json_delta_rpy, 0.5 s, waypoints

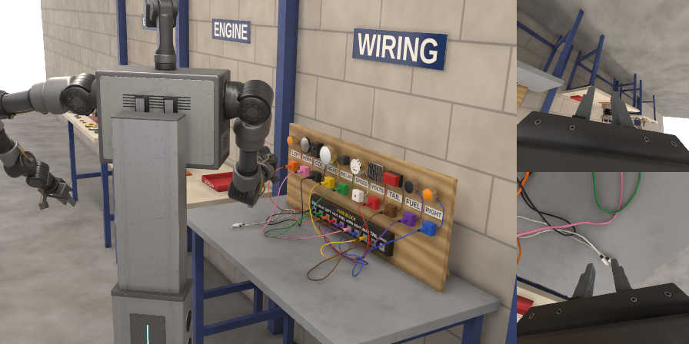R 581 -190 116, 15 13 -98, -98 15 -13, 30. L 383 487 137, 69 -18 -71, 26 97 0, 30. Base. Camera -1596 -484 865, 95 12 -27, 13 -99 3

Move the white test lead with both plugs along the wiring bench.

{"right": {"position": {"x": 33.3, "y": 14.2, "z": -57.5}, "rotation": {"roll": -3.1, "pitch": 7.8, "yaw": 34.3}}, "left": {"position": {"x": 0.1, "y": -0.1, "z": 0.1}}}
